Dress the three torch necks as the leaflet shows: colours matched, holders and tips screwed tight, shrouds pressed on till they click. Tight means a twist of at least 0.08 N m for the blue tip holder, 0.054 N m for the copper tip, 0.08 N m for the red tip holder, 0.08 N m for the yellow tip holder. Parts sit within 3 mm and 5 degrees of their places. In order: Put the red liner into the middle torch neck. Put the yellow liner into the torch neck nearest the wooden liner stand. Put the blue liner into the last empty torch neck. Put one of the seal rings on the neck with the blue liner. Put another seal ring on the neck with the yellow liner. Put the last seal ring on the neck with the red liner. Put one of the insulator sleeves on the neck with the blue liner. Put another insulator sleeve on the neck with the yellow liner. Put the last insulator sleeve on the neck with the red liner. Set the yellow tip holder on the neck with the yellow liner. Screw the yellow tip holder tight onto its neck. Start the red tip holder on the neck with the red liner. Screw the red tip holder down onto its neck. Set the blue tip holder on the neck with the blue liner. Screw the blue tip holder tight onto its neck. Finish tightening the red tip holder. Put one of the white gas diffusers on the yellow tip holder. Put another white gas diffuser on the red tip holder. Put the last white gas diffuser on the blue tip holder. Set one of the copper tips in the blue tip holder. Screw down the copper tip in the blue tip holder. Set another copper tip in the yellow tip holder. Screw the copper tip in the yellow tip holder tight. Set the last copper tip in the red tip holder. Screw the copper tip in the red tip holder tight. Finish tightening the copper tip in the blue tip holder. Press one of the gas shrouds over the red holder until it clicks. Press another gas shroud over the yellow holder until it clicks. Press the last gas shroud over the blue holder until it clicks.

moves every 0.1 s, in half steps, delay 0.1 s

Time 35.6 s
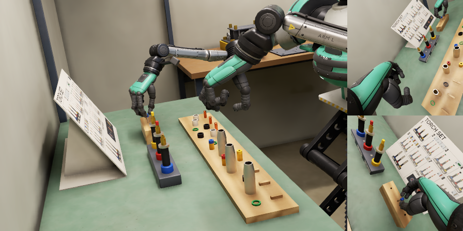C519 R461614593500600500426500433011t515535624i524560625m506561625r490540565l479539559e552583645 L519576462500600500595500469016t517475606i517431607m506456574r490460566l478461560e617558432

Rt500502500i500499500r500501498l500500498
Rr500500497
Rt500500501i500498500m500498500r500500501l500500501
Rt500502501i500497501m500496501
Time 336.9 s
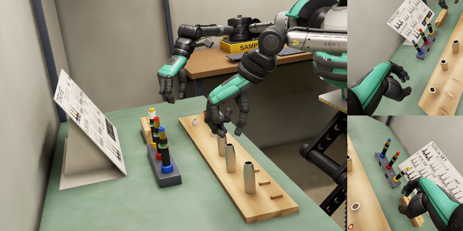C519 R490599579498600500426499433029t515525624i524569625m507569625r490541566l478539560e559562662 L520586462500600500595500469018t515469624i524437625m507437625r490460566l478461559e623549431

R545572568
R536578557
R526566540
R517544523
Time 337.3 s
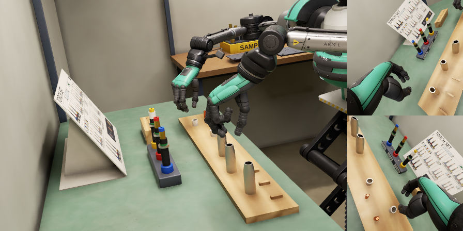C519 R500614593499600500426500433029t515525624i524569625m507569625r490541566l478539560e572563673 L520586462500600500595500469018t515469624i524437625m507437625r490460566l478461559e623549431

R508522512
hold
hold
hold
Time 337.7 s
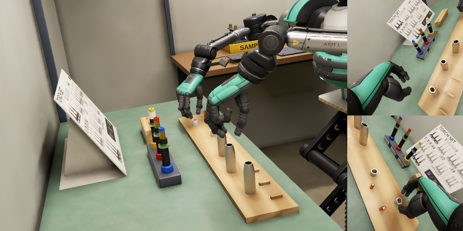C519 R502620596500600500426500432029t515525624i524569625m507569625r490541566l478539560e576563675 L520586462500600500595500469018t515469624i524437625m507437625r490460566l478461559e623549431

hold
R501514498i500501500m500499500
R503528499t501505499i499499500m500497499r500500499l500500499
R502534501500502500500t500502500i500499500m500498500r500499500l501500500
R502530501i500500501
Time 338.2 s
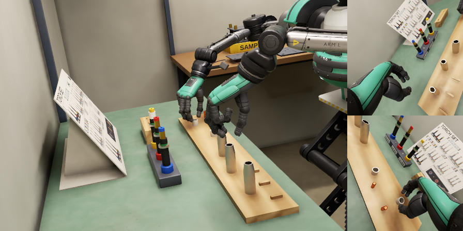C519 R502624596500600500426500432026t515527624i524569625m507567625r490540566l478539559e575564675 L520586462500600500595500469018t515469624i524437625m507437625r490460566l478461559e623549431

R502520501t500504500i500498500m500498500r500500499l500500499
R500510500t500503500i500496500m500496500r500501500l500501500
Rt500504500i500494500m500495500
Rt500503500m500495500r500500501l500500501
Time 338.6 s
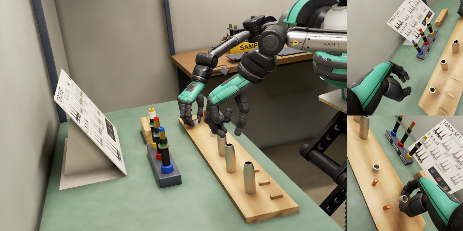C519 R502627596500600500426500433020t515530624i524566625m507564625r490540566l479539559e575565675 L520586462500600500595500469018t515469624i524437625m507437625r490460566l478461559e623549431

Ri500495500m500495500
Rt500498500i500494500m500499500
hold
Rt500501500i500499500m500498500
